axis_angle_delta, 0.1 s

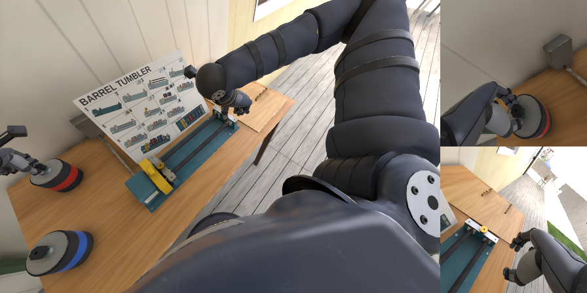R 426 -224 1017, 0 0 -100, 38 -92 0, 42, tips 15 18 124, 23 75 125, 6 75 125, -10 40 66, -22 39 60. L 539 434 959, -1 0 -100, -86 -51 1, 22, tips 15 -25 124, 24 -64 126, 6 -60 125, -10 -40 65, -21 -39 59. Base. Camera 111 -27 1407, 47 -23 -85, -43 -90 0

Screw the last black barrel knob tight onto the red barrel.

right position: 0.1 -0.1 -0.1; gripper: 4.2; thumb: 0.0 0.0 0.0; index: 0.0 0.1 0.1; middle: 0.0 0.0 0.0; ring: 0.0 0.0 -0.1; little: 0.0 0.0 -0.1
left position: 0.1 -0.3 0.0; rotation: -0.01 -0.02 -1.00 22.0; gripper: 0.6; thumb: 0.1 -1.7 -0.5; index: -0.2 1.3 -0.4; middle: -0.1 0.7 -0.4; ring: 0.0 0.0 -0.3; little: 0.1 0.0 -0.3
